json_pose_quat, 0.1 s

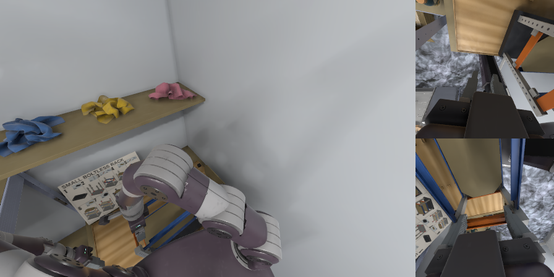R 266 198 325, -7 21 -98, -95 -30 1, 85. L 186 362 272, -20 -28 -94, 36 -91 19, 31. Base. Camera 19 -23 987, 69 -23 -69, -32 -95 0
{"right": {"position": [0.266, 0.198, 0.325], "rotation": [0.061, -0.800, 0.589, 0.092], "gripper": 0.085}, "left": {"position": [0.186, 0.362, 0.272], "rotation": [0.121, 0.970, 0.168, -0.124], "gripper": 0.031}, "base": [0.000, 0.000, 0.000]}

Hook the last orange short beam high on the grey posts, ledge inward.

{"right": {"position": [0.267, 0.201, 0.325], "rotation": [0.059, -0.810, 0.575, 0.093], "gripper": 0.075}}
